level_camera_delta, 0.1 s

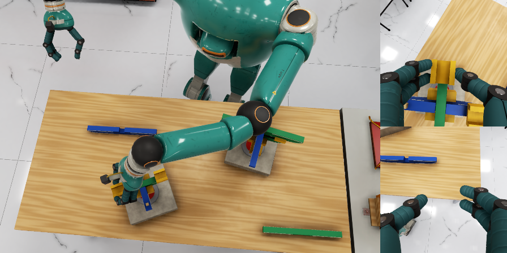R -413 956 630, 3 81 -58, -100 1 -4, 47, tips 0 -32 145, 12 31 147, -12 31 147. L -208 956 187, -44 87 -20, -38 2 92, 30, tips 0 23 145, 12 -24 147, -12 -24 146. Base. Camera 1168, -1 93 37, 100 1 0

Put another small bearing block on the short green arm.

R500500500500500500501t500500500i500500500m500500500 L501504502501501499485t500494498i500507499m500505499 B500500500
